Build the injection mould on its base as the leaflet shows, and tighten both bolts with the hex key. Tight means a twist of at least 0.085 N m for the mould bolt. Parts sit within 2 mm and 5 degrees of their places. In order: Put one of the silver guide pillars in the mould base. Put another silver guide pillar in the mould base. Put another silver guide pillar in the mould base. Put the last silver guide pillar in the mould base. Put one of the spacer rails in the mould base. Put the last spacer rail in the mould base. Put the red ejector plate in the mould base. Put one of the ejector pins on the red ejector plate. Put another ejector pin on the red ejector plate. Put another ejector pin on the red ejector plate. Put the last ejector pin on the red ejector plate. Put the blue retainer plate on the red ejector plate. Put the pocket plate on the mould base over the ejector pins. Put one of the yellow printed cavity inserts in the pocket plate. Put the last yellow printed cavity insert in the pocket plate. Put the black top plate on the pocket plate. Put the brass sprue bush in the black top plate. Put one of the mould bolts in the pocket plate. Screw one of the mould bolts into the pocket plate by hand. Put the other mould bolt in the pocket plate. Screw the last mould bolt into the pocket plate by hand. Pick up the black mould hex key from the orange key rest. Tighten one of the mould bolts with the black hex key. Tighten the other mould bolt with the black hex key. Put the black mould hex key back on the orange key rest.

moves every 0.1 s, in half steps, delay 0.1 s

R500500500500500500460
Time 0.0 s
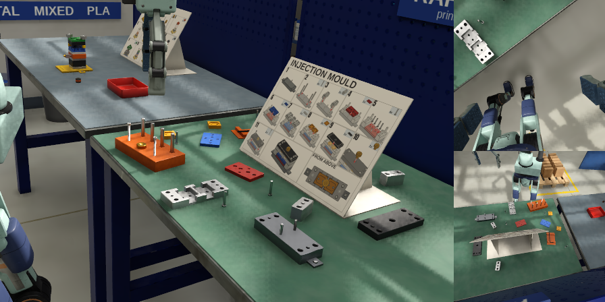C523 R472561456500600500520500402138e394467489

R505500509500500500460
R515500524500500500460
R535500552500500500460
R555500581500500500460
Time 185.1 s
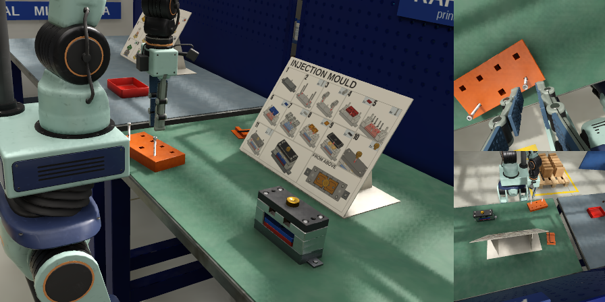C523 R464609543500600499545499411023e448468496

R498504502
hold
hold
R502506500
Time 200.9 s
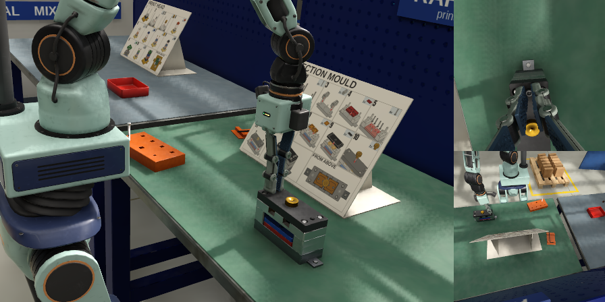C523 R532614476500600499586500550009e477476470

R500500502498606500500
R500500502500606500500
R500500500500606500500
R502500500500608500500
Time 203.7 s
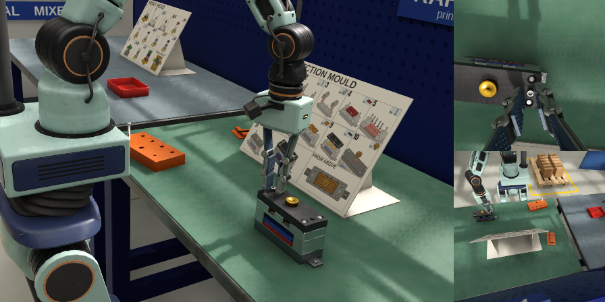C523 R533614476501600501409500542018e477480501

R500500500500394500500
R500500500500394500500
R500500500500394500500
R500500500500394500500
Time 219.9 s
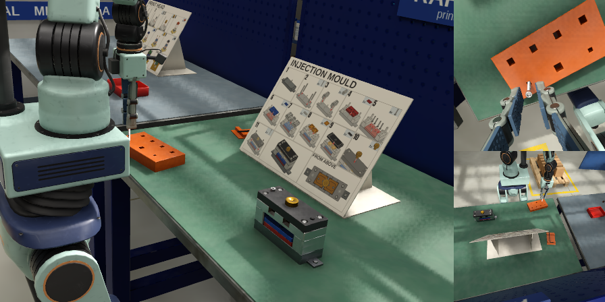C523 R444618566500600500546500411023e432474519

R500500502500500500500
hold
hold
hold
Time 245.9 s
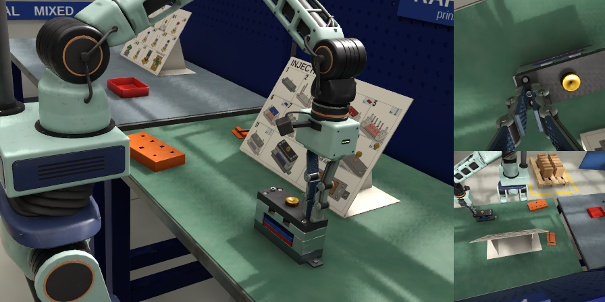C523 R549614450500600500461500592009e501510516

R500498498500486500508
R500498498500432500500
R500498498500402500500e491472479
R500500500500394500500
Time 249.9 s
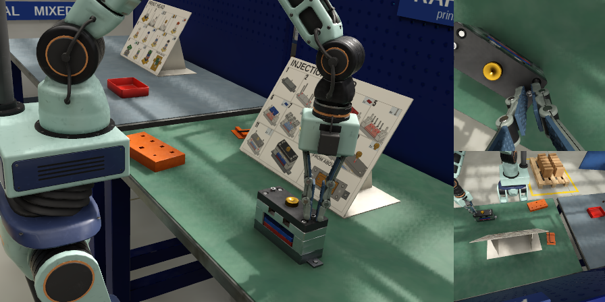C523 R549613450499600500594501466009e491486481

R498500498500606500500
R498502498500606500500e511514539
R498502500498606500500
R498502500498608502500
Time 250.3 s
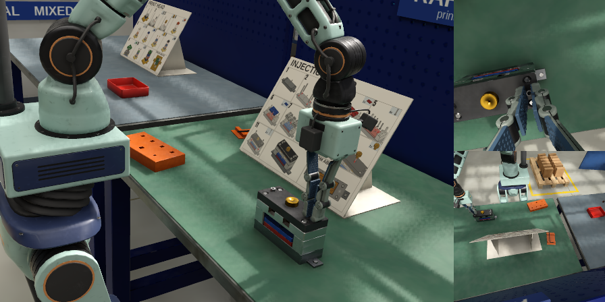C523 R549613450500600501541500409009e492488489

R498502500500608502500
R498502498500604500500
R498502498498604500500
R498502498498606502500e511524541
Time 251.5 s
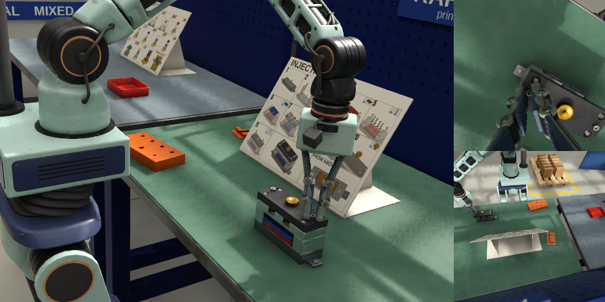C523 R549613450501600500409501542009e499503511

R498500498500608500500
R500500498498606500500
R500500498498582500500
R500502498500540500500
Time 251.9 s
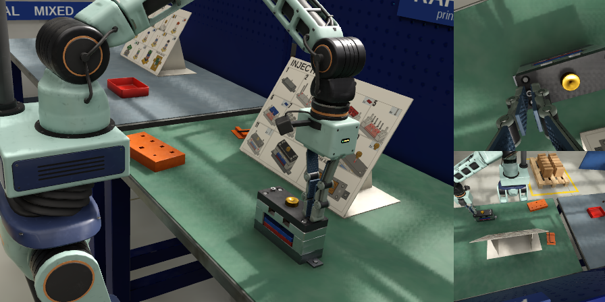C523 R549613450501600500461501592009e500510517

R500502498500510500509
hold
hold
R500500500
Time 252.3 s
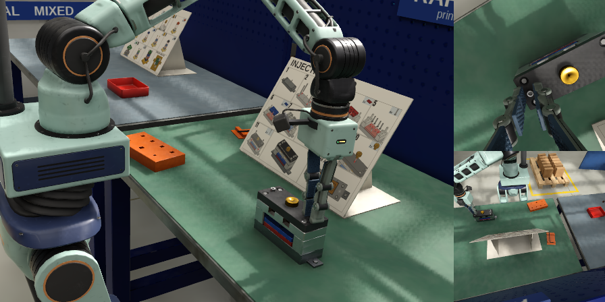C523 R548614450501600500466501594018e501510517

hold
hold
R500490500
R499480504500496502500
R490472519500484502500
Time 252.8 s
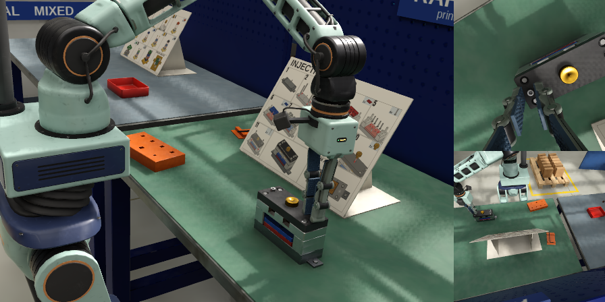C523 R548611450500600500464501593018e500509517

R483468543499468504500e465476527
R469472573499446506500e447470543
R458482596499426510500
R452488609502416512500
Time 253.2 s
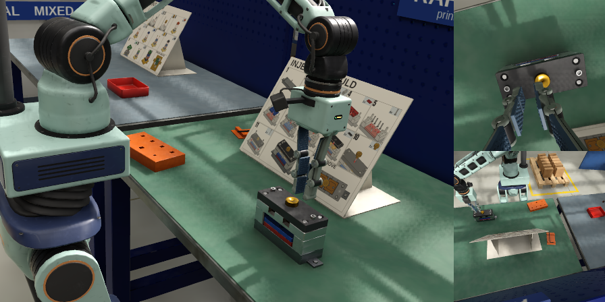C523 R542606465496600498432499573018e488502525

R452492611502414512500
R452494611504412514500e423466530
R450494613506414513500e428472524
R450496613508416515500
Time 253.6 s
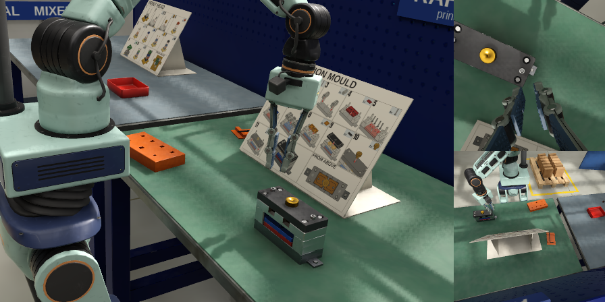C523 R532604490490599495402491515018e471494532

R450500613508414515500
R452500613510414515500
R452500613512416517500
R452500611514418516500e468488502
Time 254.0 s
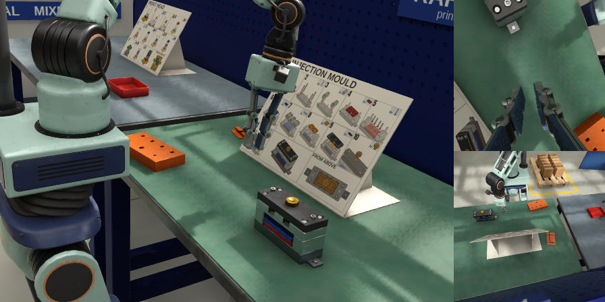C523 R521604515483598493415481451018e459489533

R452500611514418516500
R450500612516420516500
R452500613518420518500
R454500611520420517500
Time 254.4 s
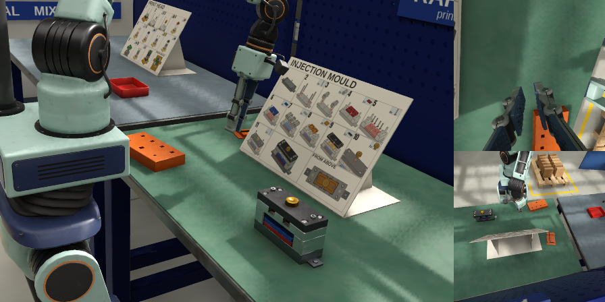C523 R510604540476597491463482409018e455488534

R454500607520422517500e498512514
R455500603520426517500
R458502596520432515500
R471500570516450512500
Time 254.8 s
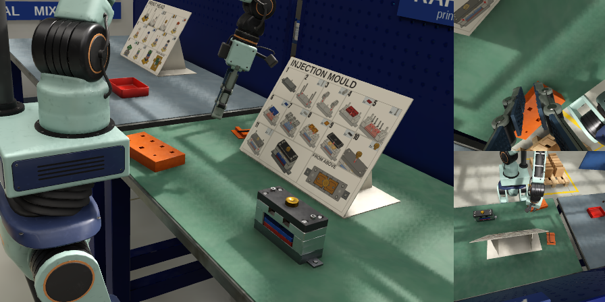C523 R501604563470595489520495402018e455491538

R483500541509470509500
R492500519505488505500
hold
R500500500502500500500
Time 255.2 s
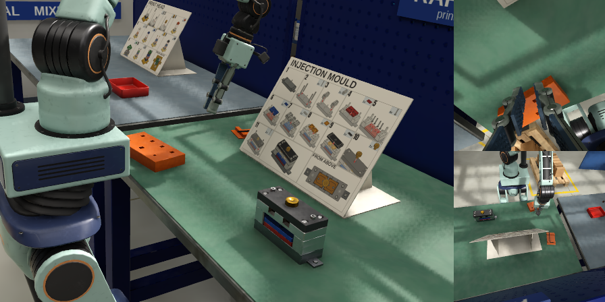C523 R498604569468594488534500406018e456493539

hold
hold
B501500500
B510501500
B525503500
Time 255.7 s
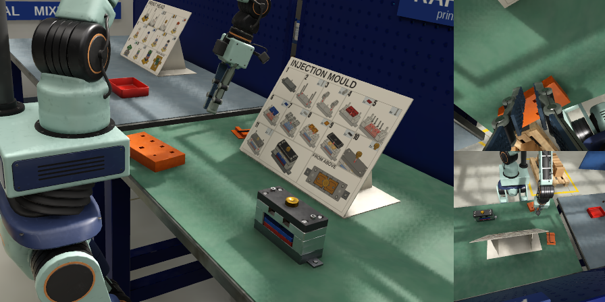C523 R498604569468594489534500406018e457492539

B538505501
B543506501
B537505500
B523503500
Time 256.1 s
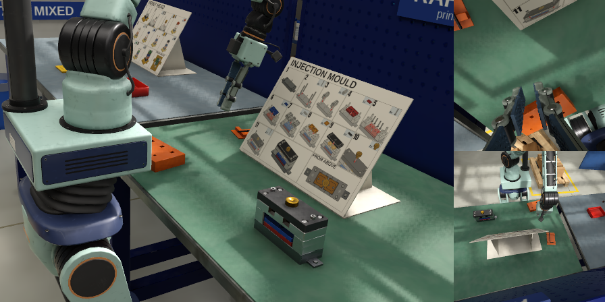C523 R511604579468594489534500406018e470492550

hold
hold
hold
hold
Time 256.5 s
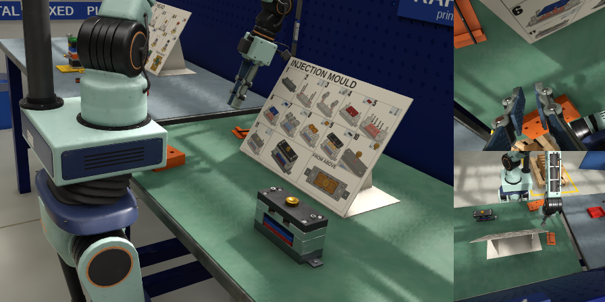C523 R514604582468594489534500406018e471492552

hold
hold
R494500515500500500503
R489500536
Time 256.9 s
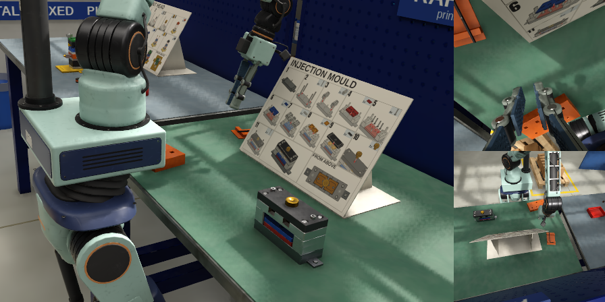C523 R514604582468594489534500406018e471492552

R479500567
R474502594
R477502604
R491502598
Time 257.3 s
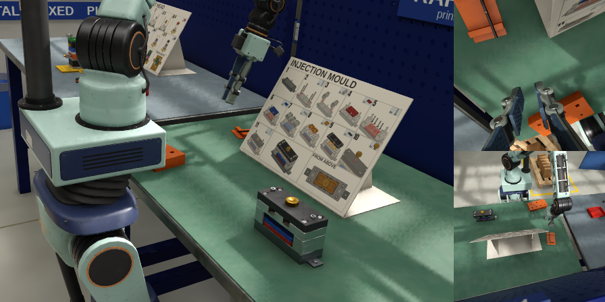C523 R509604598468594488534500406021e471500559

R530500571
R570500543502502500500
R602504521e570568513
R610512508e581576505
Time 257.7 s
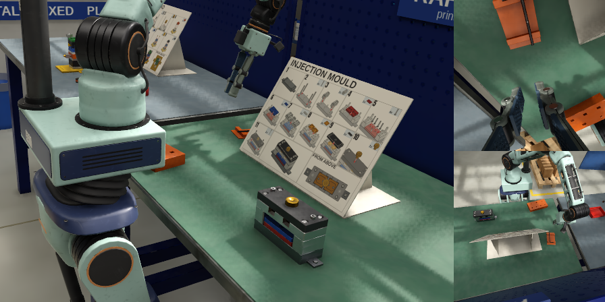C523 R518604612468594488534499406021e481513564

R591536502e575576500
R564560500e557570501
R532582500e531560506
R510588501e513548510
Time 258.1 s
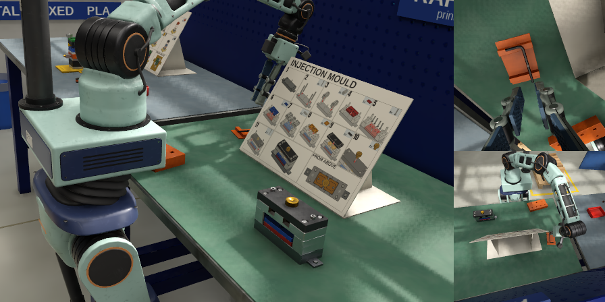C523 R536613612468594488534500406021e494530564

R500566502
R500536500
R500514498
hold
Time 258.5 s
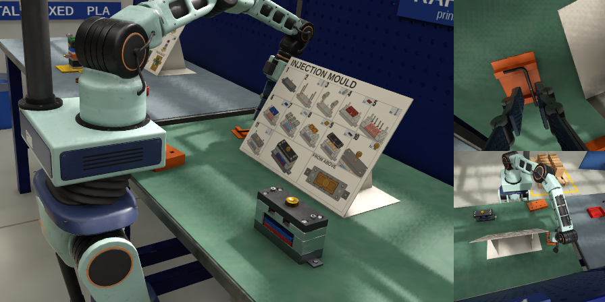C523 R536626612468594488534500406021e495534565

hold
hold
R500506500
R500514500500502500500
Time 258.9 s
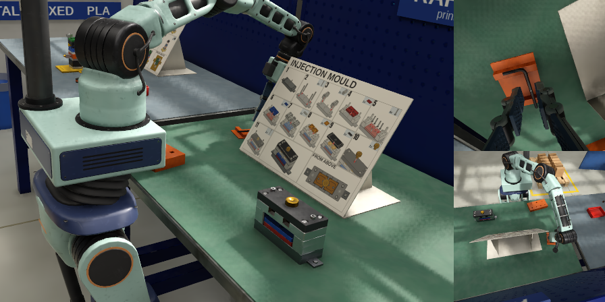C523 R536626612468594489534500406021e494534565

R498524498
R498530498
R498528498
R500520500
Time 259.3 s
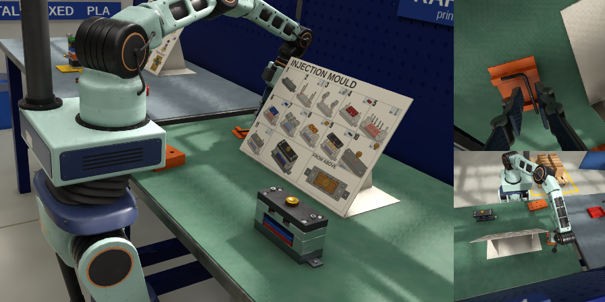C523 R536631612468594489533500406021e495537566

R500508500500500502500
hold
hold
hold
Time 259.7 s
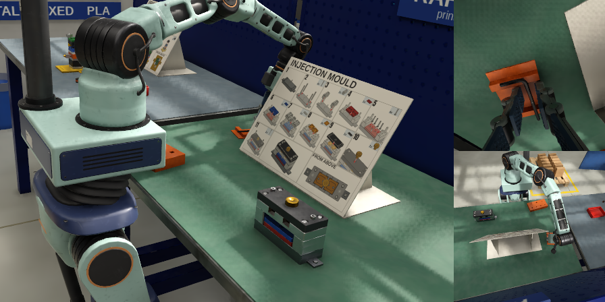C523 R536633612467594489533500406021e496538566

R500500500500500500479
hold
hold
hold
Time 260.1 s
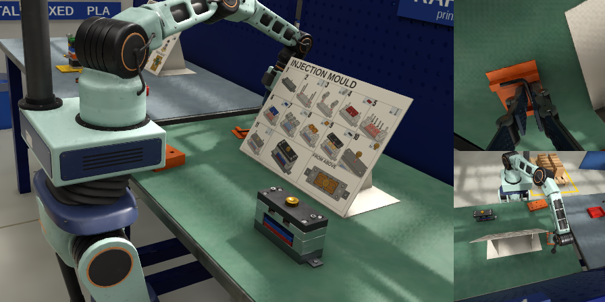C523 R535633612467594489533500406005e496538566

hold
hold
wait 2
R500490500
R500476502
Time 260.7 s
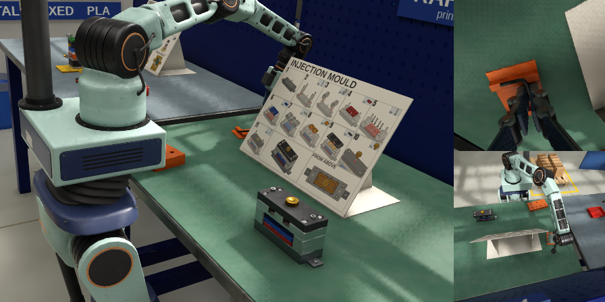C523 R536632612467594489533500406005e495537566

R495452509
R490430517
R482410533
R473402542498500500500
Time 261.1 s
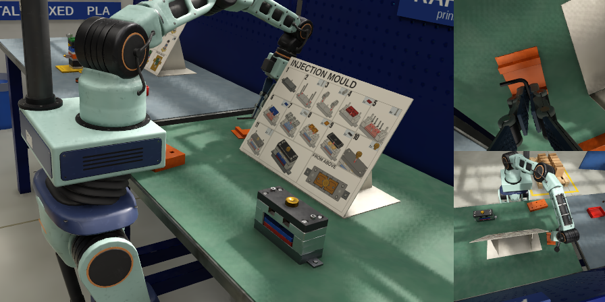C523 R534618616468594489533500406005e494532565

R455410528
R440428504
R435454468e426402492
R437476436e421396482
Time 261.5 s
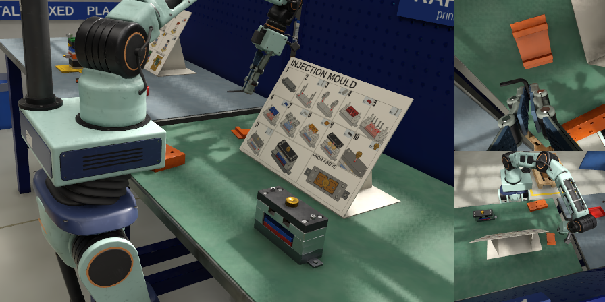C523 R522602617468594489533500405005e483517565

R453490407
R473498385
R486506381
R493512388
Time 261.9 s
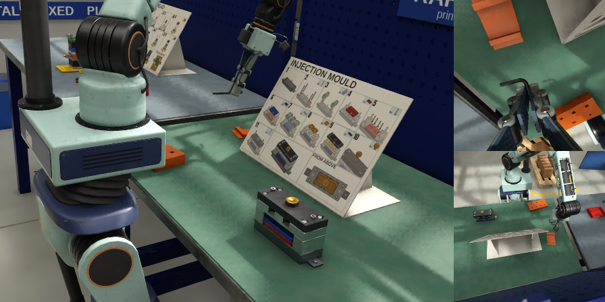C523 R514601595467594490532501405005e473497556

R497518416
R499520448
R501512478
R501504494
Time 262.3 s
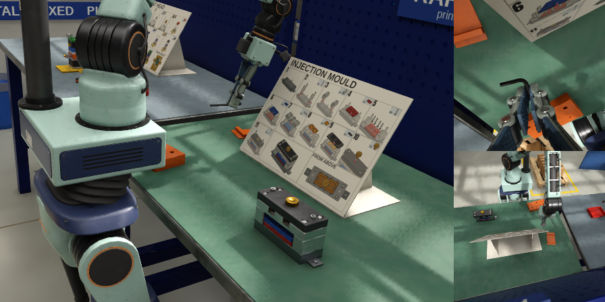C523 R513605582467594489533500405005e472493552

hold
R500500500
hold
B493500500
B480500500
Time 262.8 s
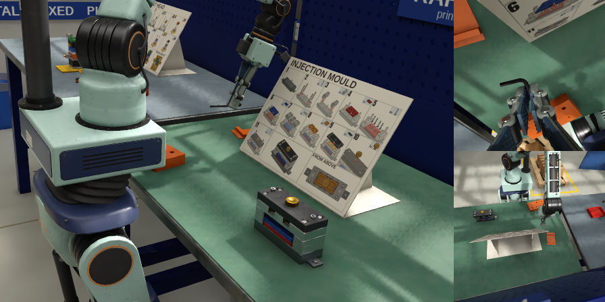C523 R513605581467594488533500405005e472493551

B466501500
B454501499
B446501499
B444501500
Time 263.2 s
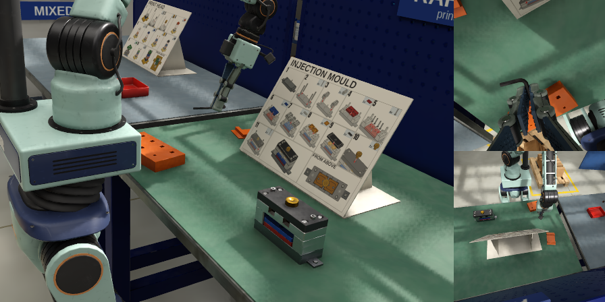C523 R497605572467594489532500405005e456493542

B446501500
B454501499
B466500499
B481500500
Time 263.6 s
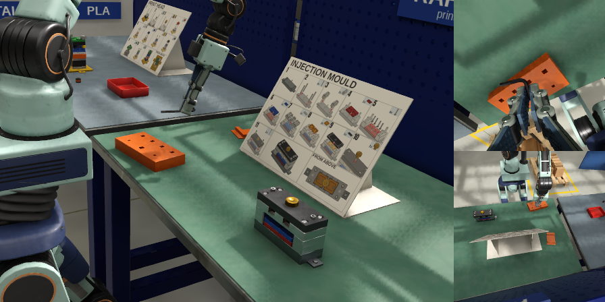C523 R479605560467594489532500405005e438492531

hold
hold
hold
hold
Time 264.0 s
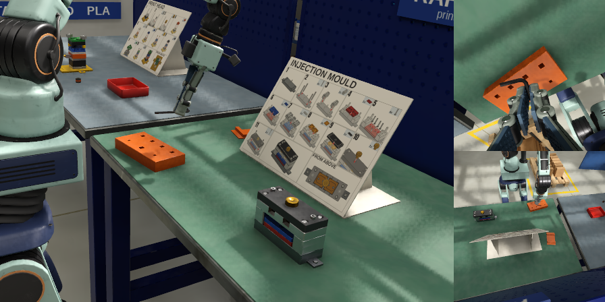C523 R479605560467594489532500405005e437493530

hold
hold
hold
Re513494488
Re525488476
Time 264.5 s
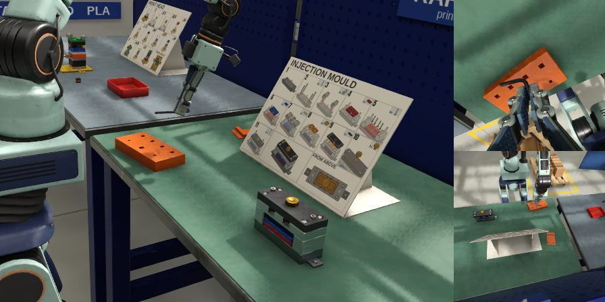C523 R478605560467594489532500405005e438492529

Re531486472
Re531488472
Re531490472
Re529492472
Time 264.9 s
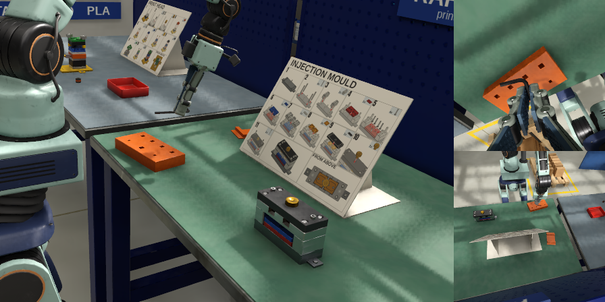C523 R479605560467594488532500405005e445489523

R496500501501500494500
R492500503502502486500
R483500506502504471500
R477500507502506455500
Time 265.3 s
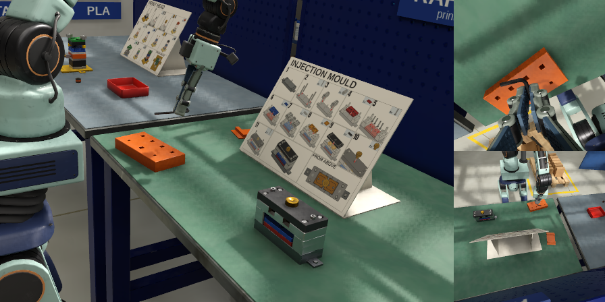C523 R477605560475596490531498405005e440485519

R471498506501508445500
R467498508502508441500
R469498510506508441500e397476483
R469498510508508440500e404488489
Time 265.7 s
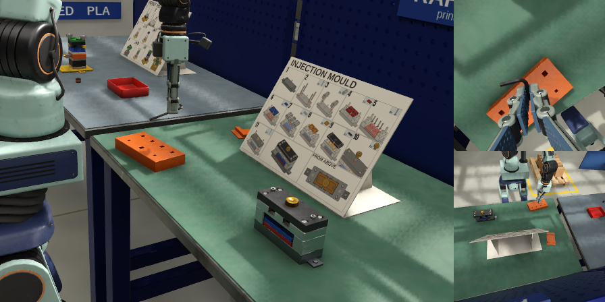C523 R471605562514599492523489403005e418477515

R467500508508508440500e405502500
R467500510510508440500e399516515
R469504510510506440500e381538532
R473510510512506442500
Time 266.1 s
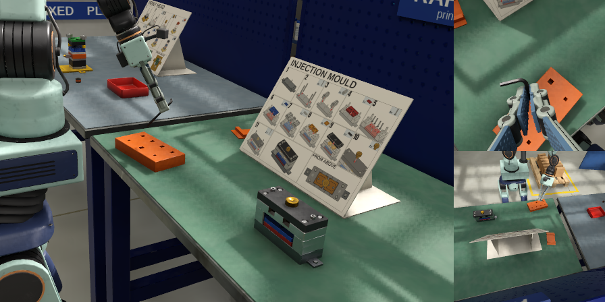C523 R464605564555583496512488401005e396481518

R475514507514506442500
R475516509516504441500
R479520509517502445500
R481528507514502454500e393626518
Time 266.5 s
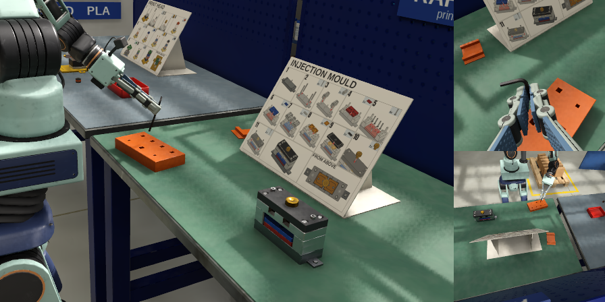C523 R458608567585552501505495400005e362505525

R488528502508500471500e448586517
R496524499504500487500e484542514
R500514498e499516510
Re503504504
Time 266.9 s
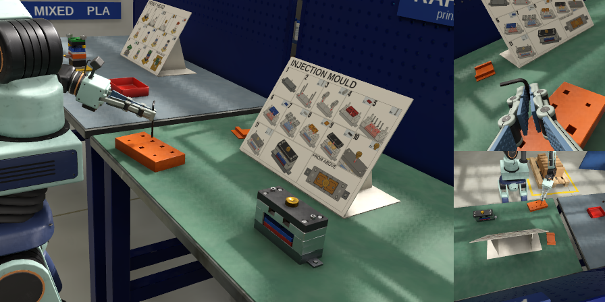C523 R456614567594534504504500400005e355518528

hold
R500500500500500500500
hold
R502502502
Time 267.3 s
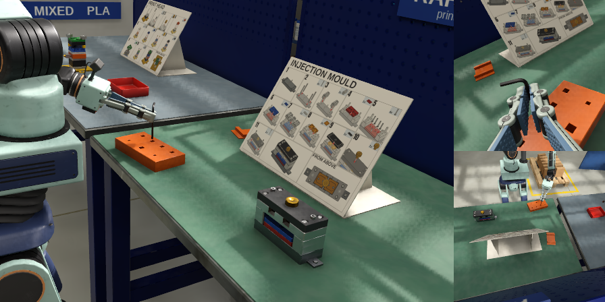C523 R456614567594535504504500400005e355518528

R506504503
R506506503
R502510502
R500512500
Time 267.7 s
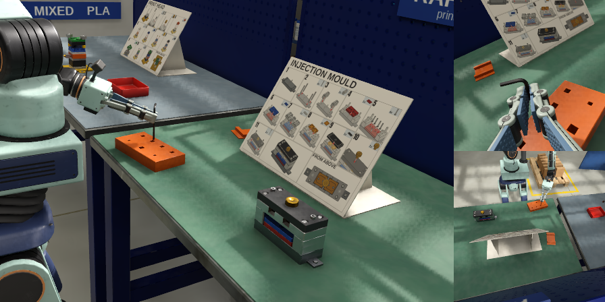C523 R457615568594535504504500400005e355519529

R498512498500500498500
R500500500500500500500
R502492502
hold
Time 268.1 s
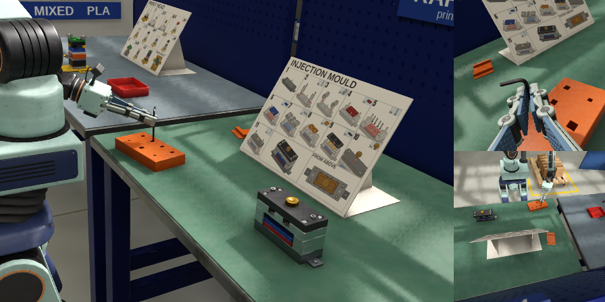C523 R457616568594535503504500400005e355520529

hold
hold
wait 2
R498498498
R494496499
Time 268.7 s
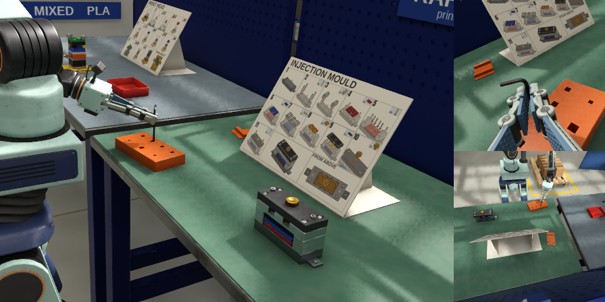C523 R457616568594535503504500400005e355520529

R494500499
R498508500
R500512500
R500512500
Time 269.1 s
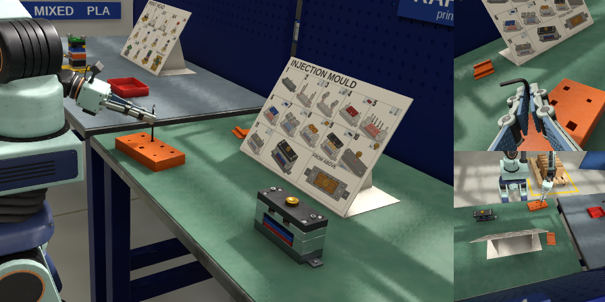C523 R456616567594535503504500400005e355521529

R500510500
R500510500
R500512500
R500512500
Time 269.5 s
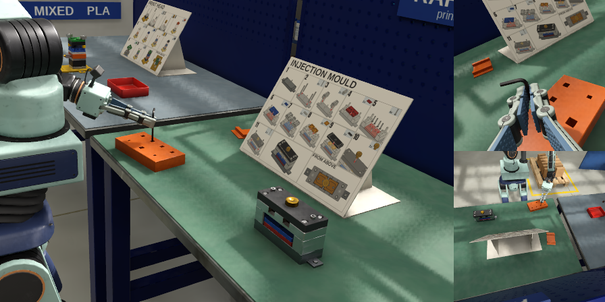C523 R456619567594535503504500400005e354523530

R500512500
R500512500
R500510500
R500510500
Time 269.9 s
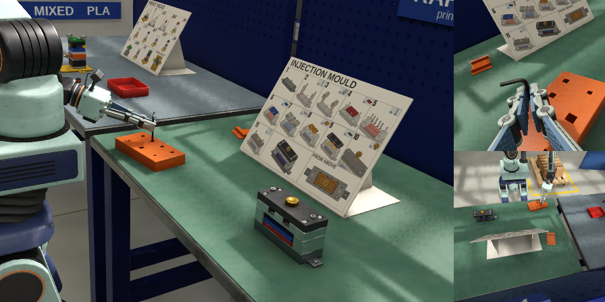C523 R456621567594534503504500400005e354525531

R500510500
hold
R500500500
hold
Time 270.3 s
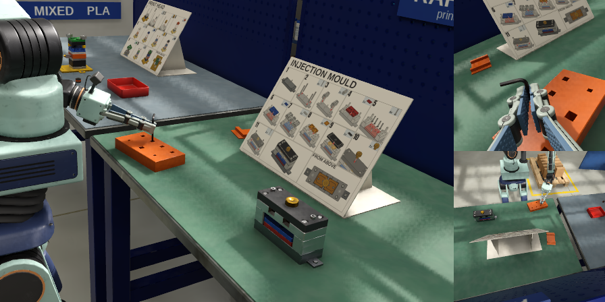C523 R456622567594534503504500400005e354526531

hold
hold
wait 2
R500500500500500500540
R500500500500500500540
